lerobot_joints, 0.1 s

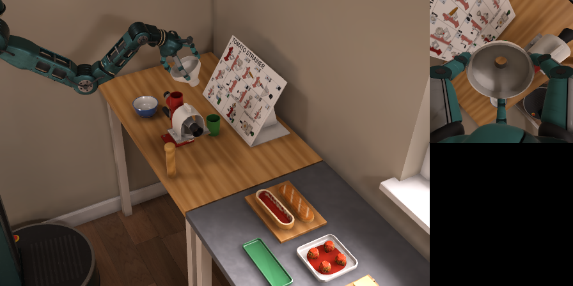R joints 8 48 88 19 -73 152, 719 -59 1181, 45 -6 -89, -84 -36 -40, 113, tips 0 -67 154, 55 32 153, -56 32 153. Torso joints 765. Base. Camera 206 -1856 2335, 26 73 -63, 94 -33 0
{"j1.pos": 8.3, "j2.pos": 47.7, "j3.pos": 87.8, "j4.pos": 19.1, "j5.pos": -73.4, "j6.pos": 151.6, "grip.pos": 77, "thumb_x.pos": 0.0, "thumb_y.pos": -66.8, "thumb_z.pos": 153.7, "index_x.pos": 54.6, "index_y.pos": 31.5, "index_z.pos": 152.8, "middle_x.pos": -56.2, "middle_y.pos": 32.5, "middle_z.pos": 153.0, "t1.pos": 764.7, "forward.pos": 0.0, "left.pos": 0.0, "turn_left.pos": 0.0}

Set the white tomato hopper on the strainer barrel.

{"j1.pos": 7.9, "j2.pos": 48.1, "j3.pos": 86.4, "j4.pos": 18.6, "j5.pos": -72.5, "j6.pos": 151.6, "grip.pos": 67, "thumb_x.pos": 0.0, "thumb_y.pos": -57.1, "thumb_z.pos": 154.1, "index_x.pos": 40.6, "index_y.pos": 20.5, "index_z.pos": 152.8, "middle_x.pos": -41.2, "middle_y.pos": 16.5, "middle_z.pos": 153.0, "t1.pos": 764.7, "forward.pos": -5.7, "left.pos": 0.0, "turn_left.pos": -0.7}
